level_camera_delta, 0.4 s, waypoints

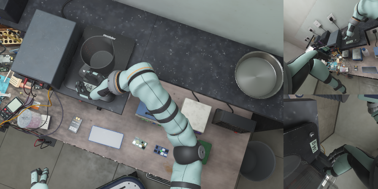R -167 905 196, -66 46 60, -57 21 -79, 23, tips 12 21 105, 18 57 105, 4 57 106. L -209 762 -100, 0 100 0, 43 0 -90, 81, tips 13 10 103, 18 -89 104, 3 -89 105. Camera 2208, 0 99 16, 100 0 0

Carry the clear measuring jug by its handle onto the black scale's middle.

R504498498500500500501t500500500i499501500m500501500 L500500500500500500500
